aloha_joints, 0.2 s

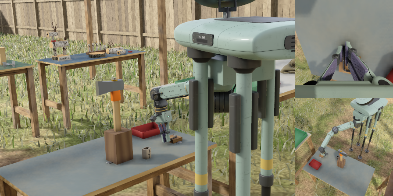R joints 28 87 -109 48 -80 86 -91, 850 -76 32, -20 -7 -98, 92 34 -21, 6. Torso joints 618. Base. Camera -1097 818 784, 90 -37 -24, -39 -92 -4
[0.490, 1.515, -1.896, 0.836, -1.391, 1.503, -1.595, 0.05, 0.618, 0.000, 0.000, 0.000]

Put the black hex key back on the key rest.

[0.491, 1.516, -1.896, 0.839, -1.392, 1.502, -1.593, 0.00, 0.618, 0.000, 0.000, 0.000]
